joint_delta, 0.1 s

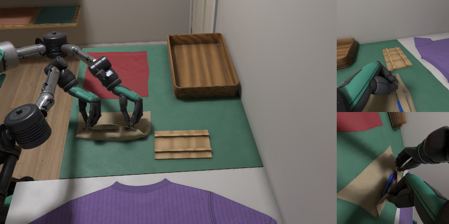R joints 125 -1 -98 95 66 -115 77, 502 34 45, 0 -59 -81, 100 -2 1, 0, tips 14 39 125, 21 49 125, 4 49 125, -12 47 122, -28 49 109. L joints 96 44 -70 102 66 -54 71, 645 26 49, -1 -59 -81, -100 1 1, 0, tips 15 -40 125, 22 -51 126, 3 -50 125, -12 -47 122, -28 -49 109. Torso joints 90. Base. Camera 734 -894 937, 3 74 -68, 100 -5 0

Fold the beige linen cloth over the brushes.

R493471491473497496495500t503505497i499502500m500505499r500506500l499507501 L480519507502511528487500t501496497i499499499m501495500r500494500l499493501 B500500500
